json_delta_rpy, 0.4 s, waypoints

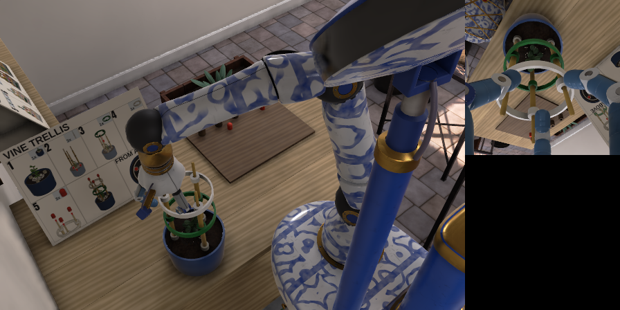R 308 331 330, 16 -9 -98, 98 13 15, 50, tips 0 -33 147, 28 17 146, -29 17 147. Base. Camera -258 543 1101, 56 -38 -74, -60 -80 -5

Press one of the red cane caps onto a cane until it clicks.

{"arm": {"position": {"x": 10.5, "y": -8.7, "z": 32.7}, "rotation": {"roll": 12.8, "pitch": -8.2, "yaw": -7.5}, "thumb": {"thumb_x": 0.0, "thumb_y": -0.1, "thumb_z": 0.0}, "index": {"index_x": 0.1, "index_y": 0.0, "index_z": -0.1}, "middle": {"middle_x": 0.0, "middle_y": 0.1, "middle_z": -0.1}}}
